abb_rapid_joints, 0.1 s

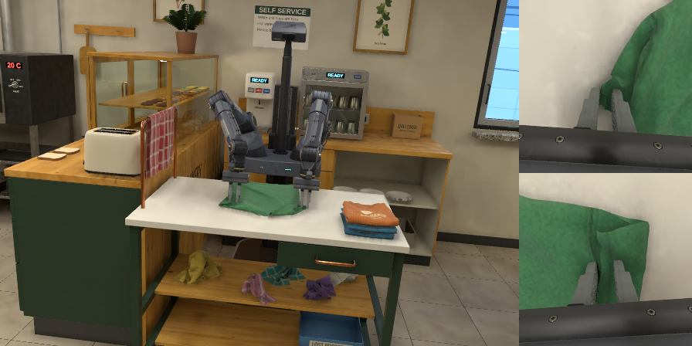R joints 5 62 18 71 -51 48 36, 637 -145 804, 21 0 -98, -2 -100 0, 20. L joints -14 59 -20 77 -6 37 7, 608 164 796, 17 -1 -98, -2 -100 0, 14. Torso joints 492. Base. Camera 2509 167 1452, -96 -11 -27, -13 99 6
T_ROB_R: MoveAbsJ [4.6,61.7,17.5,70.8,-51.1,48.2,36.4], vmax, fine, tool0;
T_ROB_R: g_MoveTo 19.7;
T_ROB_L: MoveAbsJ [-14.3,59.2,-19.6,76.9,-5.8,36.8,6.8], vmax, fine, tool0;
T_ROB_L: g_MoveTo 14.3;
Set_torso [492.4];
Set_base [0.0,0.0,0.0];

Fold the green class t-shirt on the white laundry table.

T_ROB_R: MoveAbsJ [4.9,61.6,17.7,70.5,-50.9,48.6,35.8], vmax, fine, tool0;
T_ROB_R: g_MoveTo 15.7;
T_ROB_L: MoveAbsJ [-14.5,59.8,-19.8,76.8,-5.9,36.7,7.2], vmax, fine, tool0;
T_ROB_L: g_MoveTo 11.4;
Set_base [0.0,0.2,0.0];
